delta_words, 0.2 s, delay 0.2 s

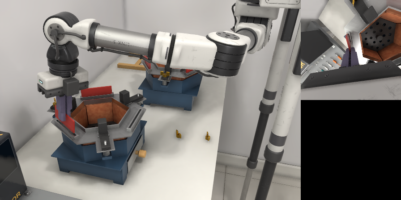R -223 390 604, -13 99 -4, 72 12 69, 3. Base. Camera 1369, 0 50 87, 100 0 0

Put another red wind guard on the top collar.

R right 1 down 6 away 1 close 3 B500500500
